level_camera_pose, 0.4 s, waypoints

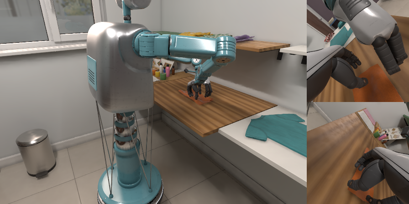R 248 484 1147, 13 99 6, -40 0 91, 42, tips 15 18 124, 21 75 125, 4 75 125. L 320 483 1181, 0 100 -1, -50 1 87, 42, tips 15 -19 124, 21 -75 125, 4 -75 125. Base. Camera 1328, -1 41 91, 100 2 0
R562621537513599506460500591042t500500500i500500500m500500500 L580621545500600499450501587042t500500500i500500500m500500500 B500500500

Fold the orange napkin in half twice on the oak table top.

R562621537513599505460500591042 L580621545500600499450500587041 B526497499
